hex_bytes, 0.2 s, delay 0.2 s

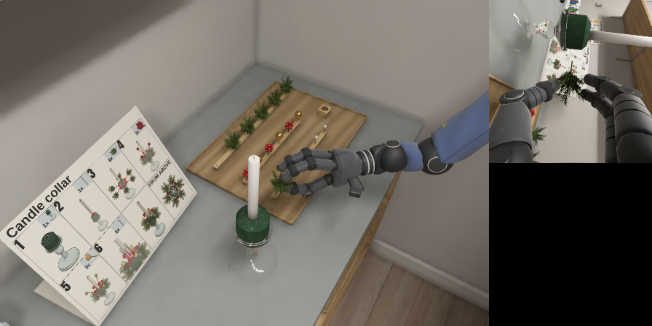R 100 732 632, -97 8 -21, -7 -100 -7, 39, tips 0 -30 176, 15 33 178, -15 30 178. Base. Camera 898, 0 73 68, 100 0 0

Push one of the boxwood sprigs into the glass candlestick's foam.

8058038078098137F9D6E800800800800800800800800800800800800
